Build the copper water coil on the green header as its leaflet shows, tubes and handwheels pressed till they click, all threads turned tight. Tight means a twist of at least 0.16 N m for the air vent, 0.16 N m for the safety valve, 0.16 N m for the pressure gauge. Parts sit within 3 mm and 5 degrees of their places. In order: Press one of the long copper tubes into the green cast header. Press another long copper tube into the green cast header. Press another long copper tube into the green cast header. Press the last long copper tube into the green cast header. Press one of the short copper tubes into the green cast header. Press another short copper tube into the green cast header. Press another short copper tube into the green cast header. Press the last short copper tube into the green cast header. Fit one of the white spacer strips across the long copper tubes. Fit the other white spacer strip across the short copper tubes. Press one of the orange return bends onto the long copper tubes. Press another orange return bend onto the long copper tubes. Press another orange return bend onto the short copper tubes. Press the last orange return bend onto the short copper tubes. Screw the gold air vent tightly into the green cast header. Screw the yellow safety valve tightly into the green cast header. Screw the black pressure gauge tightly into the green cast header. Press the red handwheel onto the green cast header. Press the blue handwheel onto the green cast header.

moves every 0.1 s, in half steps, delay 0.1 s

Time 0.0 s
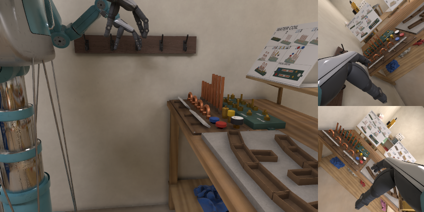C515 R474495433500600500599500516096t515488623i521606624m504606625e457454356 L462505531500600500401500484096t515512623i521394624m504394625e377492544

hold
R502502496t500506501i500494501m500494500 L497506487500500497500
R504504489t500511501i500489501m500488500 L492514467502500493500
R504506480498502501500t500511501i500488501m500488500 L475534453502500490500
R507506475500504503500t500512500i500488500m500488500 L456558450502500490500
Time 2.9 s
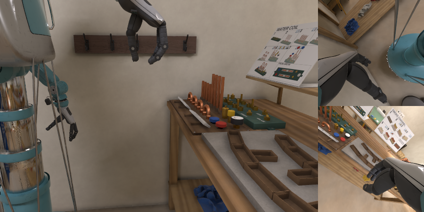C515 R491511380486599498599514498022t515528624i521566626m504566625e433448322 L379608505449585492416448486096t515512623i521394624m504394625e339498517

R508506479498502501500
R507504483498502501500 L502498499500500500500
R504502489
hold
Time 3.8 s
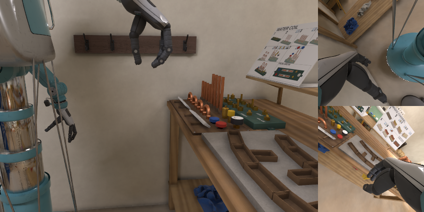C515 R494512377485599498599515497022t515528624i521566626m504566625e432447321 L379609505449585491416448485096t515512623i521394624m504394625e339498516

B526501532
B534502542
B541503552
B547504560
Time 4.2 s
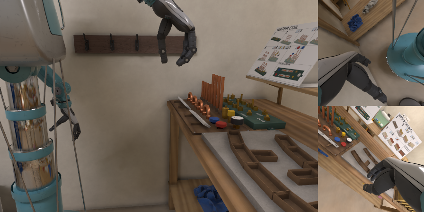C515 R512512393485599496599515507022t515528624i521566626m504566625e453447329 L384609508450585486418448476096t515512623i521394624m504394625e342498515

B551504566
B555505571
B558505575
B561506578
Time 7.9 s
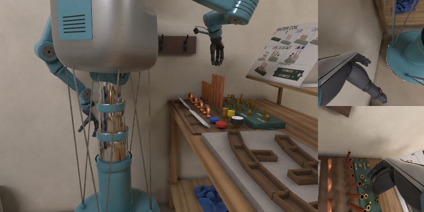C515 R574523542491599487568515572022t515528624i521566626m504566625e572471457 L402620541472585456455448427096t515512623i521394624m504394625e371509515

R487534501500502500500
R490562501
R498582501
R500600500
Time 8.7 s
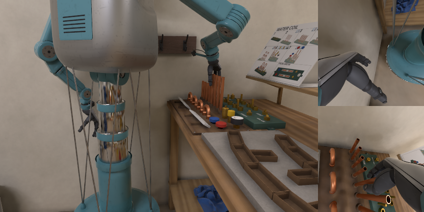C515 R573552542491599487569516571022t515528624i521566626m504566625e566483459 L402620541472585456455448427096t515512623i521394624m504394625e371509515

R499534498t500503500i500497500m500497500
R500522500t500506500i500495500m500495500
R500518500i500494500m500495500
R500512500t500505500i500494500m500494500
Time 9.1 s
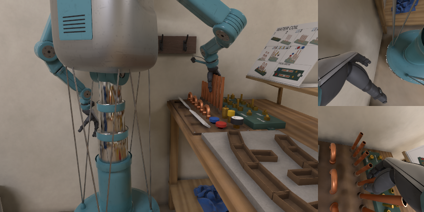C515 R573559542491599487569515571015t515532625i521562626m504562626e564486460 L402620541472585456455448427096t515512623i521394624m504394625e371509515

Ri500497500m500497500
Rt500503499i500498499m500499499
Rt500508497i500496498m500499498
Rt501512496i500494497m500498498
hold
Ri499494498m500497499
hold
Rt501511496
hold
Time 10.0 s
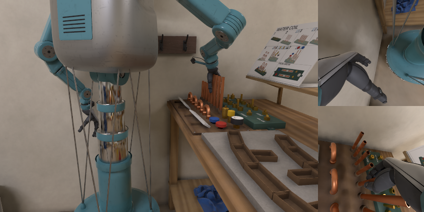C515 R573560542491599487569515571007t516535624i521557625m504559624e564487460 L402620541472585456455448427096t515512623i521394624m504394625e371509515

hold
R500480500
R500454500
R510424505e523464493
R521412506e529456496
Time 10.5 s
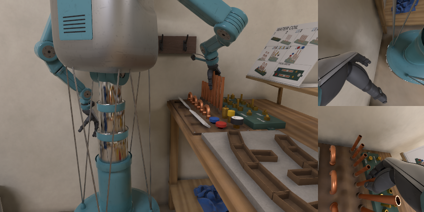C515 R573554542491599487569515571007t516536624i521557625m504559624e565485460 L402620541472585456455448427096t515512623i521394624m504394625e371509515

R547418514500498500500
R569440521500496500500
R589464528500494500500
R597486532500492500500
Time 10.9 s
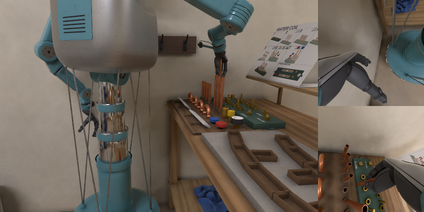C515 R584539546492599487567515572007t516536624i521557625m504559624e570477460 L402620541472585456455448427096t515512623i521394624m504394625e370509515

R601502533500492500500
R600514532500494500500
R592528529500496500500
R581540525502496499500
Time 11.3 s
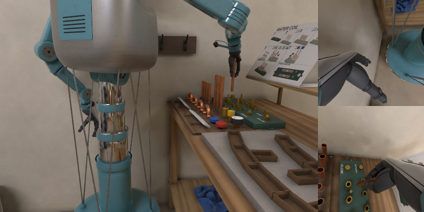C515 R604540552491599486564516576007t516536624i521557625m504559624e570477471 L402620541472585456455448427096t515512623i521394624m504394625e370509515

R554546516
R526542509
R507528502
hold
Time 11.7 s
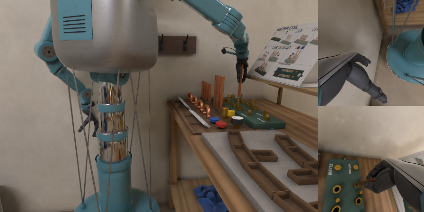C515 R614549556492599487562515577007t516536624i521557625m504559624e568479482 L402620541472585456455448427096t515512623i521394624m504394625e370509515

hold
hold
hold
R501502502498500501500
R501506502t500511497
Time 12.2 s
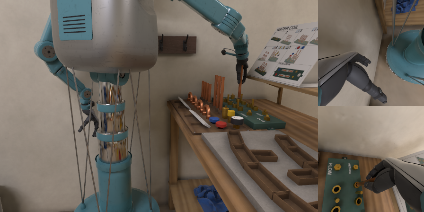C515 R614549556492599487563515577007t516536624i521557625m504559624e567479483 L402620541472585456455448427096t515512623i521394624m504394625e370509515

R501508502
R500508500
R500508500
R500510500
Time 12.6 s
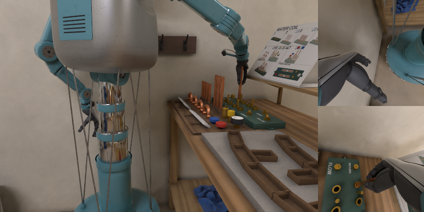C515 R614551556492599486562516576007t515536624i521557625m504559625e567480484 L402620541472585456455448427096t515512623i521394624m504394625e370509515

R500512500
R500500500
hold
hold
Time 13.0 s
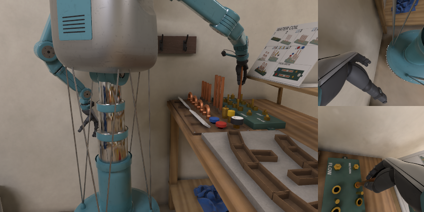C515 R614551556492599486562516577007t515536624i521557625m504559624e567480485 L402620541472585456455448427096t515512623i521394624m504394625e370509515

hold
hold
hold
R500494497
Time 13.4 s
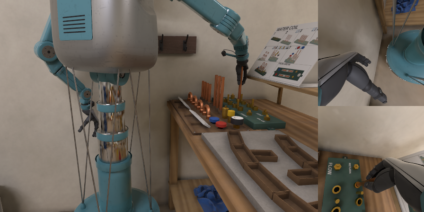C515 R614551556492599486562516576007t515536624i521557625m504559624e567480485 L402620541472585456455448427096t515512623i521394624m504394625e370509515

R500488497
R500488500
hold
hold
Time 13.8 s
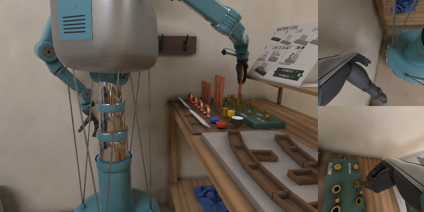C515 R614549556492599486562516577007t515536624i521557625m504559625e567479484 L402620541472585456455448427096t515512623i521394624m504394625e370509515

hold
R500500500
R500502500
R500506500500500503500
R500508500
R498506501
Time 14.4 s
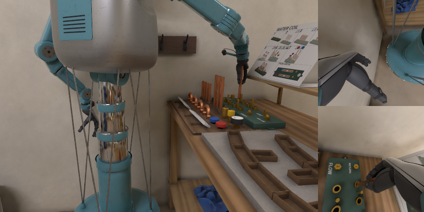C515 R614550555491599486562517576007t515536624i521557625m504559625e567479484 L402620541472585456455448427096t515512623i521394624m504394625e370509515

R498508501
R500510500
R500510500
R500508500
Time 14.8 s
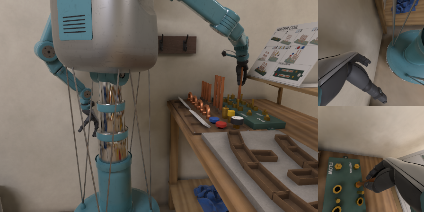C515 R614552556490599486562517576007t515536624i521557625m504559625e566480485 L402620541472585456455448427096t515512623i521394624m504394625e370509515

R499508498
R500508500
R500510500
R500508500
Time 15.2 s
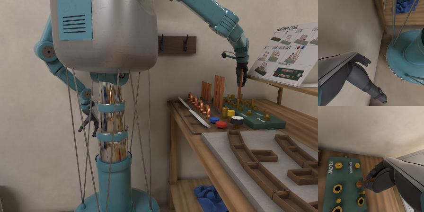C515 R614554556490599486562517576007t515536624i521557625m504559625e566481486 L402620541472585456455448427096t515512623i521394624m504394625e370509515

hold
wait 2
R500502500
R500506500
R500510500
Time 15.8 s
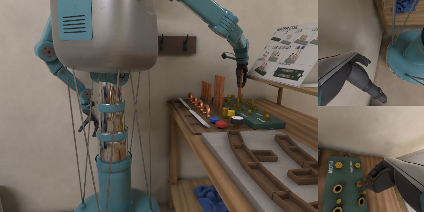C515 R614555555490599486562517576007t515536624i521557625m504559625e565481486 L402620541472585456455448427096t515512623i521394624m504394625e370509515

R499512498
R499516498
R497520497
R497524497
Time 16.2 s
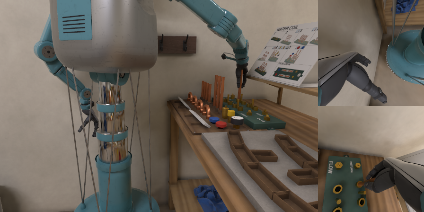C515 R614555556491599487562516576007t515536624i521557624m504559624e565481487 L402620541472585456455448427096t515512623i521394624m504394625e370509515

R497528497t500512496i500496499m500498500
R498532494t501511496i500495498
R498536494
R496538493
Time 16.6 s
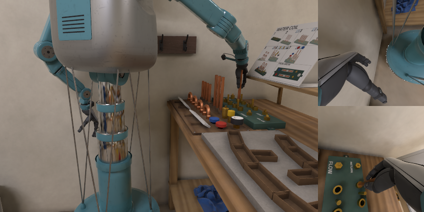C515 R614556556491599488563515577007t515535624i521555624m504558624e564482488 L402620540473585456455448427096t515512623i521394624m504394625e371509515

R504504502500500500500
Rt501513496
hold
hold
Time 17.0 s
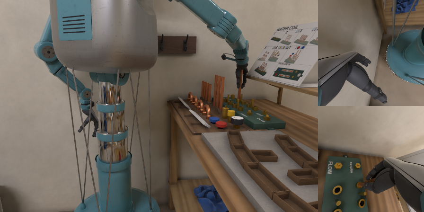C515 R614556556491599488563515576007t516533624i521554623m504557625e565482488 L402620541473585456455448427096t515512623i521394624m504394625e370509515

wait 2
Rt500512496
R504502502t500505499i500499500
R504500502t500499500i500501500m500501500
R503494500t500499500i500501500
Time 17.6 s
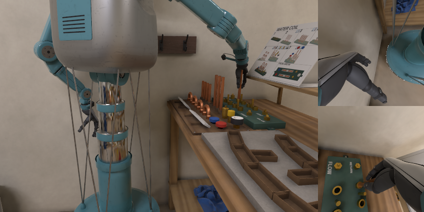C515 R614556556491599488563515576008t516533624i521555624m504557625e565482488 L402620541472585456455448427096t515512623i521394624m504394625e370509515

R503474500t500499500i500502500m500502500
R503450500t500499500i500503500m500503500
R503418500t500497499i500504500m500505500
R502398499t499496499i500506501m500506500
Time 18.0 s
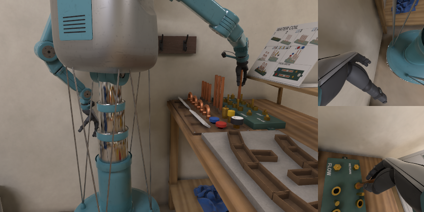C515 R615551557492599488563515577013t516530625i521557624m504559624e566480485 L402620541472585456455448427096t515512623i521394624m504394625e370509515

R497392497i500506501
R489398494t499499500i500505501m500503501
R466422479498502501500i500503501
R443448465i500502501
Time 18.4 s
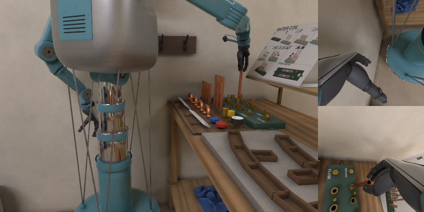C515 R614530556491599488563515577022t515527624i521563625m504565625e571474478 L402620541472585456455448428096t515512623i521394624m504394625e370509515

R420480451498504501500e508484421
R409502445498506501500t500501500e504484419
R403518441498506501500
R404524443498506501500
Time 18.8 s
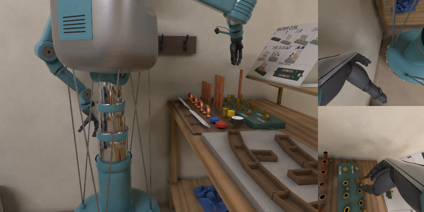C515 R599523547492599488565515575023t515527624i521565626m504566625e573470463 L402620541472585456455448427096t515512623i521394624m504394625e370509515

R406528444498506501500
R414530448498506501500
R436532460
R458530476
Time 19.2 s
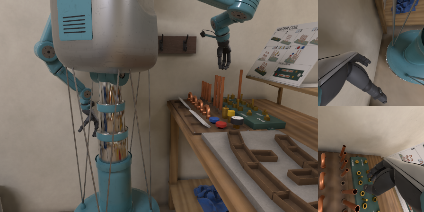C515 R580529535491599488568515572023t515528624i521565626m504566625e572468450 L402620541472585456455448427096t515512623i521394624m504394625e370509515

R479520489
R493508495
R500502500500500500500
R500500500
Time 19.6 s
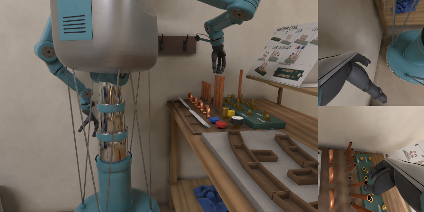C515 R574533531491599487569516571023t515528624i521565626m504566625e571468448 L402620541472585456455448427096t515512623i521394624m504394625e370509515

hold
R500510500
R497530500499500498500
R497558500
R498582501
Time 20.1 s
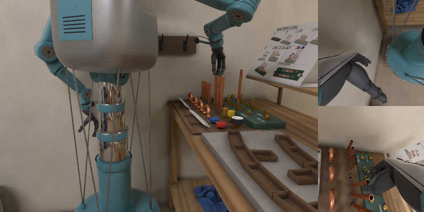C515 R574537531491599487569516571023t515528624i521565626m504566625e571470448 L402620541472585456455448427096t515512623i521394624m504394625e370509515

R500590500
R500582500502500499500
R499564498
R500542500
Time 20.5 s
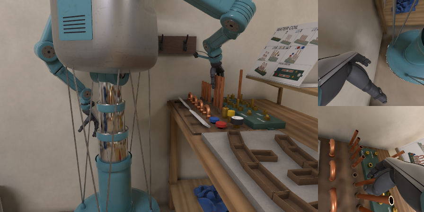C515 R574554531492599487569515571023t515528624i521565626m504566625e567478450 L402620541472585456455448427096t515512623i521394624m504394625e370509515

R500526500t500504500i500494500m500495500
R502520499
R500516500t500504500i500494500m500494500
Rt500504501i500495500m500494500
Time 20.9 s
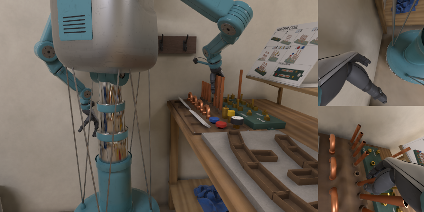C515 R574560531492599487569515571015t515531624i521560626m504562626e566482451 L402620541472585456455448427096t515512623i521394624m504394625e370509515

Rt500501500i500498500m500499500
Rt500504499i500497499m500500499
Rt501508496i500494497m500499498
Rt501510496i499493497
hold
Rt501511497i499493498m501497499
hold
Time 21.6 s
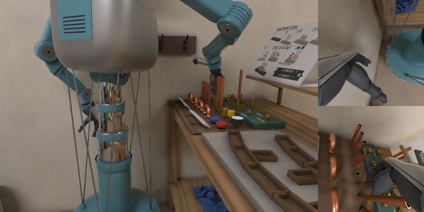C515 R574560532492599487569515571008t516534623i521556625m504558624e565482452 L402620541472585456455448427096t515512623i521394624m504394625e370509515

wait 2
R500480500
R500456500e514472495
R504432502t500508498i500494498
R513428502t500506498i500496498
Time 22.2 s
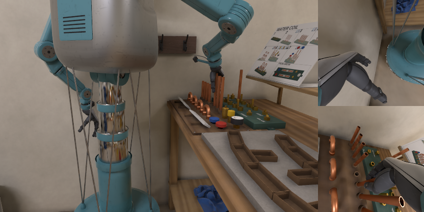C515 R574556532492599487569515571008t516534624i521556625m505558624e567480451 L402620541472585456455448427096t515512623i521394624m504394625e370509515

R536442508500498500500t500508498i500495498
R563464514500496500500t501509497i500494498
R585480518500494500500t501511497
R598488520500494500500m500497499
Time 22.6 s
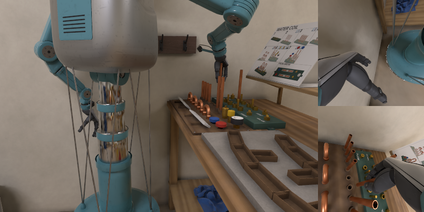C515 R581544533492599487568515572008t515534624i521556625m505558624e570473451 L402620541472585456455448427096t515512623i521394624m504394625e371509515

R602492522500494500500i499493498m500496499
R605496522500494500500
R599508522500494500500
R588520518500494500500
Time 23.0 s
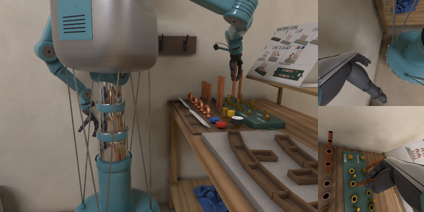C515 R602543538492599486564516575007t515534624i522556625m504557625e571473458 L402620541472585456455448427096t515512623i521394624m504394625e371509515

R560530511
R534532505
R513524502
Rt501509497i499495498
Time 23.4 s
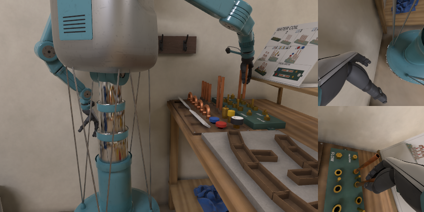C515 R615548541492599486562516577007t515534624i521555625m504557625e571476468 L402620541472585456455448427096t515512623i521394624m504394625e371509515

Rt501507498i499496498m500497499
hold
hold
R500500500502500499500
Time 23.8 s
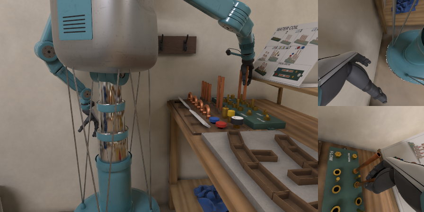C515 R616549541492599486562516576008t516534624i521556625m504557625e570477468 L402620541472585456455448427096t515512623i521394624m504394625e371509515

R500502500503500497500
R500504500
R500508500
R500510500
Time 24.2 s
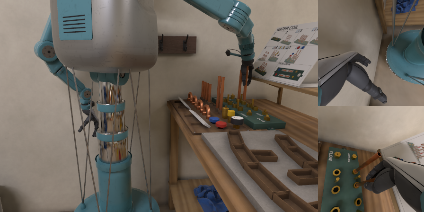C515 R616550541493599488563514577008t516534624i521556625m504557625e570477468 L402620541472585456455448427096t515512623i521394624m504394625e371509515

R500510500
R500508500
R500510500
R500510500t500509497m500497498
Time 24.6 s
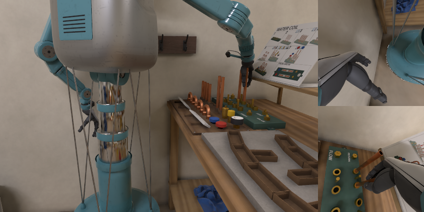C515 R616552541493599488563514577008t516534624i521556625m504557625e570478469 L402620541472585456455448427096t515512623i521394624m504394625e371509515

R500510500t500510497i500494498m500496498
R500510500t500511497
R500510500
R500506500
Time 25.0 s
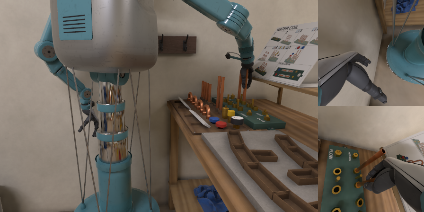C515 R616554541493599488563514577007t516534624i521556625m504557624e569479469 L402620541472585456455448427096t515512623i521394624m504394625e371509515

R500502500
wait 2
R500502500
R500506500
R500510500
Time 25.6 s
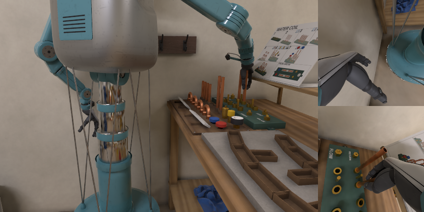C515 R616555541493599488563514577007t516534624i521556625m504557624e569480470 L402620541472585456455448427096t515512623i521394624m504394625e371509515

R499514498
R499518498
R497522497
R497526497
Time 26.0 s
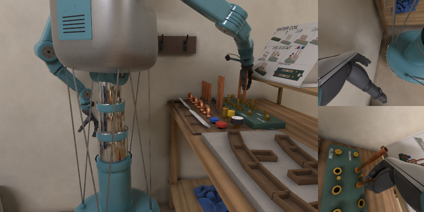C515 R616555541494599488563513577007t516534624i521555625m504556624e568480470 L402620541472585456455448427096t515512623i521394624m504394625e371509515

R496528495
R496532495t501512496i499494498m500499500
R495538494
R495540494
